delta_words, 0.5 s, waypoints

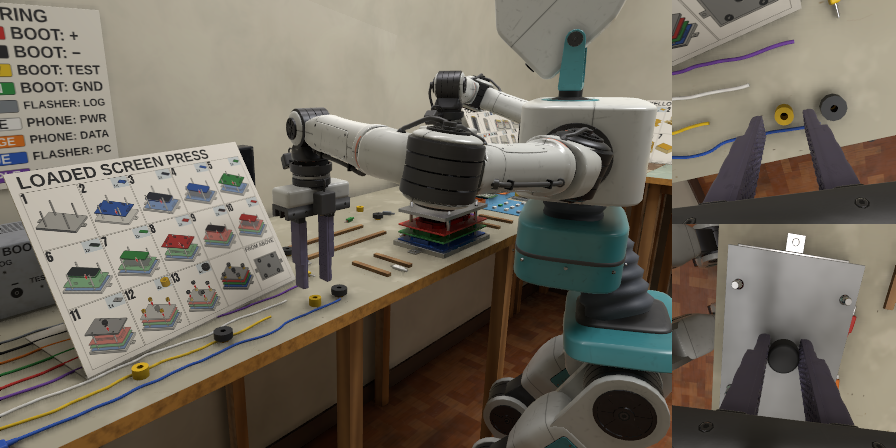R 252 281 1155, 0 100 0, -70 0 71, 29. L -42 337 816, 0 100 0, 78 0 63, 40. Base. Camera 390, 0 28 96, 100 1 0

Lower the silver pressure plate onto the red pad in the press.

R right 1 down 10 near 1 close 13 L right 0 B500500500
